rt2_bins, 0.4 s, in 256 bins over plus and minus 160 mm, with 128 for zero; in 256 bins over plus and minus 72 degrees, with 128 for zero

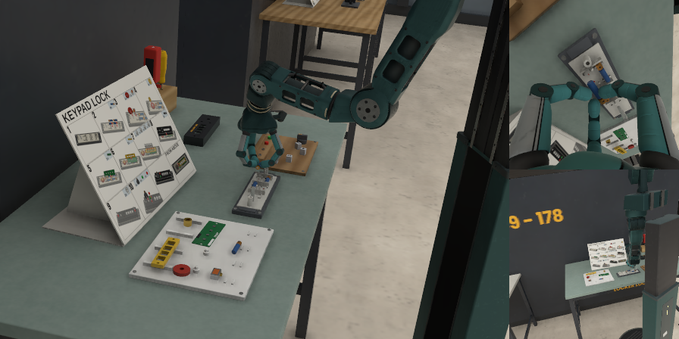R 377 -259 54, -5 18 -98, -9 98 19, 11, tips 0 -13 135, 14 8 137, -11 6 134. Base. Camera 741 1282 744, -21 -89 -40, -98 19 9

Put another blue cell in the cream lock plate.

0 128 127 117 129 127 129 255 128 128 128 128 128 128 128 128 128 128 128 128
